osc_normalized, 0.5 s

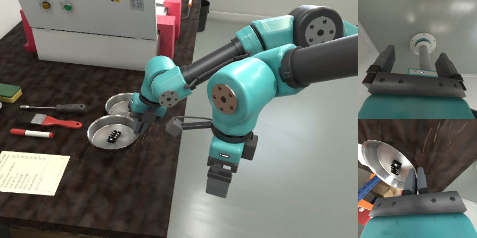R 843 -7 108, 30 19 -94, -80 -48 -35, 6. L 566 224 285, 0 0 -100, 0 -100 0, 94. Camera 544 666 772, 19 -74 -65, -95 -30 6

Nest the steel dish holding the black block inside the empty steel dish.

[0.158, -0.654, -0.008, -0.006, 0.005, -0.411, 1.00, 0.000, 0.000, 0.000, 0.000, 0.000, 0.000, -1.00]
